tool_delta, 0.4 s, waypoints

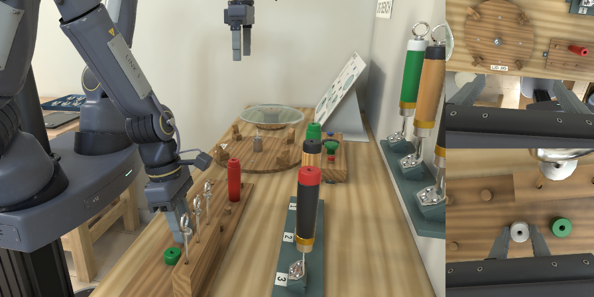R -90 401 580, 20 98 -6, -27 0 -96, 32. L 50 100 956, 0 100 0, -27 0 -96, 110. Base. Camera 421, -1 37 93, 100 3 0

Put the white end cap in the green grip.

R510500453500500500468 L500500500500500500500 B500500500
